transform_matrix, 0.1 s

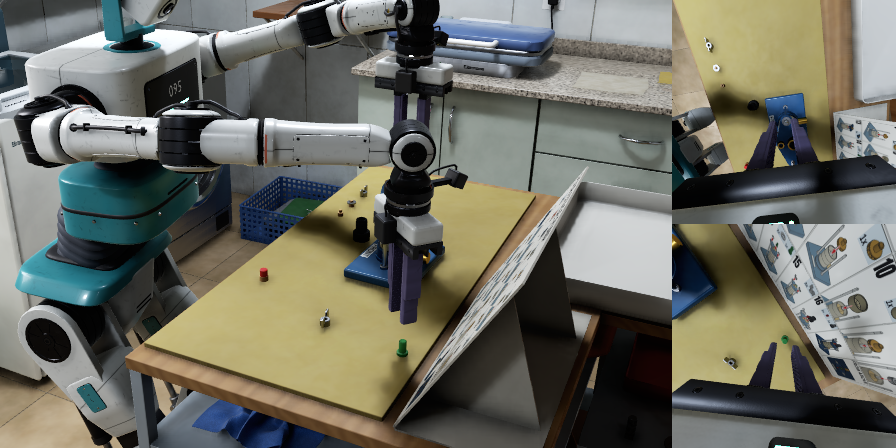R 634 -257 90, 0 0 -100, 62 -78 0, 28. L 570 79 215, 0 0 -100, 98 -20 0, 26. Base. Camera 825 -1278 713, -25 87 -42, 96 28 1
right matrix: 0.781 0.624 -0.003 0.634 0.624 -0.781 0.001 -0.257 -0.002 -0.003 -1.000 0.090; gripper: 0.028
left matrix: 0.204 0.979 -0.001 0.570 0.979 -0.204 -0.003 0.079 -0.003 0.000 -1.000 0.215; gripper: 0.026
base: 0.000 0.000 0.000

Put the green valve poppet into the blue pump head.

right matrix: 0.780 0.626 0.001 0.636 0.626 -0.780 -0.003 -0.257 -0.001 0.003 -1.000 0.079
left matrix: 0.221 0.975 -0.001 0.549 0.975 -0.221 -0.003 0.102 -0.003 0.000 -1.000 0.230; gripper: 0.036
